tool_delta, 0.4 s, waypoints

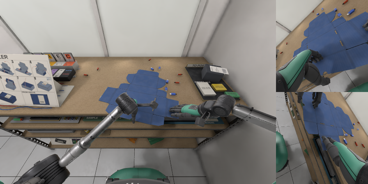R 254 500 243, 13 97 -18, -56 22 80, 30, tips 56 104 75, 27 144 97, 6 154 102, -18 145 97, -40 123 85. L -23 492 288, 1 99 -13, 0 -13 -99, 69, tips 15 -4 125, 21 -88 126, 4 -89 125, -12 -90 122, -28 -91 108. Base. Head 0 42. Camera 1335, 0 73 68, 100 0 0

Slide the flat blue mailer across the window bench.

R496496506504500502485t500500500i500500500m493488511r500500501l500499501 L502500503499500500502t500500500i500499499m500498501r500500500l500500501 B500500500
